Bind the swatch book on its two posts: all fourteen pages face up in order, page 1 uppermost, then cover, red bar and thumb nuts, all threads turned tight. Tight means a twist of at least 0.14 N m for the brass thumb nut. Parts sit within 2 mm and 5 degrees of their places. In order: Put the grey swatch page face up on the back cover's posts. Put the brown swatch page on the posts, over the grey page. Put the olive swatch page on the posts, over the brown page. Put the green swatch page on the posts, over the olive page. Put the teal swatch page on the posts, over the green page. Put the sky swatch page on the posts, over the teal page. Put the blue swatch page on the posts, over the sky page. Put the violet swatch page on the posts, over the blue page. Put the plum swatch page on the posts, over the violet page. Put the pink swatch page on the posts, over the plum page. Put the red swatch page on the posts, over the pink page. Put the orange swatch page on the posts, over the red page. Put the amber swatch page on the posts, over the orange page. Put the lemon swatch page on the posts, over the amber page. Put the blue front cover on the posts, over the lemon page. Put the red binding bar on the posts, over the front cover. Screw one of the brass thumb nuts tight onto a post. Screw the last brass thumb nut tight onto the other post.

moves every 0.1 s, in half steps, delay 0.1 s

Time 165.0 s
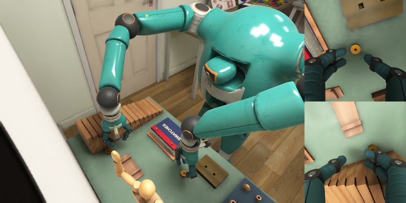C543 R462657362499600503408500461034t500474645i512525646m488525647e477568428 L530663334500600500532500405034t500526645i512475647m488475646e575550309

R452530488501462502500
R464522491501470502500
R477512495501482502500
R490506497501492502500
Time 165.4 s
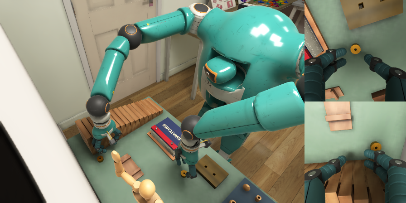C543 R453663359497600504421500438034t500474645i512525646m488525647e479577422 L530663334500600500532500405034t500526645i512475647m488475646e575550309

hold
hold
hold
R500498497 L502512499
